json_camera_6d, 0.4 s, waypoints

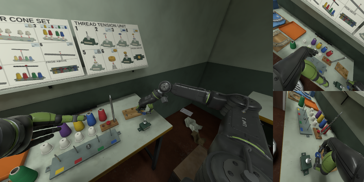R 48 148 589, -5 89 45, -99 -9 7, 9, tips 17 29 107, 18 63 108, 6 43 69, -10 41 60, -22 41 55. L -207 88 281, 43 15 89, 90 -18 -40, 96, tips 15 12 123, 21 -106 124, 4 -106 125, -13 -107 122, -28 -104 102. Base. Camera 1323, 0 -86 -50
{"right": {"position": [0.048, 0.148, 0.589], "rotation": [-0.105, 0.440, -0.892, -0.993, -0.094, 0.071], "gripper": 0.009, "thumb": [0.017, 0.029, 0.107], "index": [0.018, 0.063, 0.108], "middle": [0.006, 0.043, 0.069], "ring": [-0.010, 0.041, 0.060], "little": [-0.022, 0.041, 0.055]}, "left": {"position": [-0.207, 0.088, 0.281], "rotation": [-0.102, -0.971, 0.214, 0.899, -0.182, -0.399], "gripper": 0.096, "thumb": [0.015, 0.012, 0.123], "index": [0.021, -0.106, 0.124], "middle": [0.004, -0.106, 0.125], "ring": [-0.013, -0.107, 0.122], "little": [-0.028, -0.104, 0.102]}, "base": [0.000, 0.000, 0.000]}

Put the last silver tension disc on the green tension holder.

{"right": {"position": [0.054, 0.159, 0.587], "rotation": [-0.103, 0.433, -0.895, -0.993, -0.091, 0.069], "gripper": 0.006, "thumb": [0.017, 0.031, 0.105], "index": [0.018, 0.060, 0.107], "middle": [0.006, 0.043, 0.069], "ring": [-0.011, 0.041, 0.060], "little": [-0.021, 0.040, 0.055]}, "left": {"position": [-0.208, 0.088, 0.282], "rotation": [-0.102, -0.972, 0.214, 0.899, -0.182, -0.399], "gripper": 0.096, "thumb": [0.015, 0.012, 0.123], "index": [0.021, -0.106, 0.124], "middle": [0.004, -0.106, 0.125], "ring": [-0.013, -0.107, 0.122], "little": [-0.028, -0.104, 0.102]}, "base": [-0.001, 0.000, 0.000]}
